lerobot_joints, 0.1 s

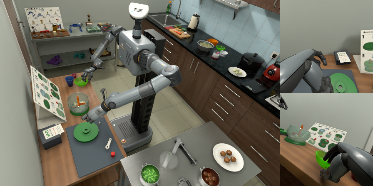R joints -33 72 -20 102 -149 -30 -143, 359 -301 833, 46 43 -78, 82 14 55, 28, tips 17 25 123, 26 69 125, 6 69 125, -13 40 66. L joints 99 106 -123 116 -109 18 -106, 516 302 1026, 18 -45 -88, -93 -36 0, 21, tips 17 -20 107, 26 -72 109, 6 -44 75, -13 -40 66. Torso joints 733. Base. Camera 697 1022 1892, -45 -60 -66, -86 50 12
{"right_j1.pos": -32.5, "right_j2.pos": 71.6, "right_j3.pos": -19.5, "right_j4.pos": 101.9, "right_j5.pos": -148.5, "right_j6.pos": -29.5, "right_j7.pos": -142.9, "right_grip.pos": 29, "right_thumb_x.pos": 17.1, "right_thumb_y.pos": 24.8, "right_thumb_z.pos": 123.3, "right_index_x.pos": 25.6, "right_index_y.pos": 69.4, "right_index_z.pos": 124.6, "right_middle_x.pos": 5.6, "right_middle_y.pos": 68.9, "right_middle_z.pos": 124.6, "right_ring_x.pos": -13.1, "right_ring_y.pos": 40.5, "right_ring_z.pos": 66.1, "left_j1.pos": 99.3, "left_j2.pos": 106.2, "left_j3.pos": -123.2, "left_j4.pos": 116.1, "left_j5.pos": -109.4, "left_j6.pos": 17.5, "left_j7.pos": -105.8, "left_grip.pos": 22, "left_thumb_x.pos": 17.4, "left_thumb_y.pos": -20.3, "left_thumb_z.pos": 107.4, "left_index_x.pos": 26.3, "left_index_y.pos": -72.0, "left_index_z.pos": 108.5, "left_middle_x.pos": 5.6, "left_middle_y.pos": -43.7, "left_middle_z.pos": 74.7, "left_ring_x.pos": -13.1, "left_ring_y.pos": -40.4, "left_ring_z.pos": 66.3, "t1.pos": 733.1, "forward.pos": 0.0, "left.pos": 0.0, "turn_left.pos": 0.0}

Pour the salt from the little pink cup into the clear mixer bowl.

{"right_j1.pos": -32.5, "right_j2.pos": 71.6, "right_j3.pos": -19.5, "right_j4.pos": 101.9, "right_j5.pos": -148.5, "right_j6.pos": -29.6, "right_j7.pos": -142.9, "right_grip.pos": 27, "right_thumb_x.pos": 17.1, "right_thumb_y.pos": 25.9, "right_thumb_z.pos": 123.2, "right_index_x.pos": 25.7, "right_index_y.pos": 68.7, "right_index_z.pos": 124.6, "right_middle_x.pos": 5.6, "right_middle_y.pos": 68.4, "right_middle_z.pos": 124.4, "right_ring_x.pos": -13.4, "right_ring_y.pos": 40.3, "right_ring_z.pos": 66.1, "left_j1.pos": 99.3, "left_j2.pos": 106.2, "left_j3.pos": -123.2, "left_j4.pos": 116.1, "left_j5.pos": -109.3, "left_j6.pos": 17.5, "left_j7.pos": -105.8, "left_grip.pos": 22, "left_thumb_x.pos": 17.2, "left_thumb_y.pos": -20.9, "left_thumb_z.pos": 107.9, "left_index_x.pos": 25.8, "left_index_y.pos": -72.1, "left_index_z.pos": 108.5, "left_middle_x.pos": 5.6, "left_middle_y.pos": -43.7, "left_middle_z.pos": 74.8, "left_ring_x.pos": -13.4, "left_ring_y.pos": -40.7, "left_ring_z.pos": 66.1, "t1.pos": 733.1, "forward.pos": 0.0, "left.pos": 0.0, "turn_left.pos": 0.0}
